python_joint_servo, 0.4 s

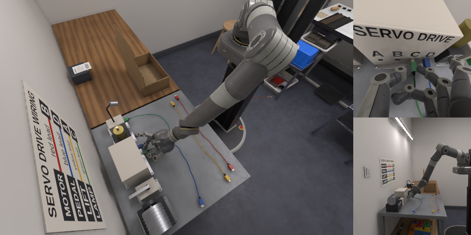R joints -42 72 -28 100 54 -23 94, 720 68 853, 66 -32 -68, -25 -95 20, 11, tips 0 -13 175, 30 95 176, 0 21 178, -30 -25 119. Torso joints 912. Camera 800 399 1669, -33 -42 -84, -80 61 1
arm.servo_j([-0.730, 1.261, -0.488, 1.742, 0.942, -0.395, 1.646])
arm.gripper.move(0.011)
arm.move_thumb(0.000, -0.013, 0.175)
arm.move_index(0.030, 0.095, 0.176)
arm.move_middle(0.000, 0.021, 0.178)
arm.move_ring(-0.030, -0.025, 0.119)
torso.move(0.912)

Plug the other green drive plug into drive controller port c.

arm.servo_j([-0.732, 1.278, -0.504, 1.714, 0.958, -0.378, 1.629])
arm.gripper.move(0.000)
arm.move_thumb(0.000, 0.002, 0.167)
arm.move_middle(0.000, 0.000, 0.170)
